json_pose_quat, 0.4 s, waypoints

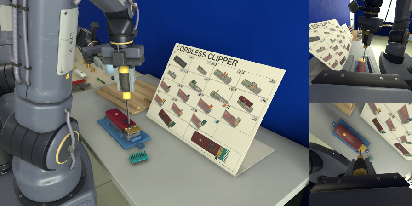R 325 -59 196, 0 0 -100, 70 -72 0, 29. L 355 103 215, 0 -97 -26, -100 0 0, 42. Base. Camera 17 -665 469, 50 74 -44, 82 -57 -3
{"right": {"position": [0.325, -0.059, 0.196], "rotation": [0.000, -0.927, -0.376, -0.002], "gripper": 0.029}, "left": {"position": [0.355, 0.103, 0.215], "rotation": [0.429, 0.562, -0.560, 0.432], "gripper": 0.042}, "base": [0.000, 0.000, 0.000]}

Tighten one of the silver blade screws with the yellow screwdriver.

{"right": {"position": [0.325, -0.058, 0.195], "rotation": [-0.001, -0.665, -0.746, 0.000], "gripper": 0.012}, "left": {"position": [0.355, 0.103, 0.214]}}
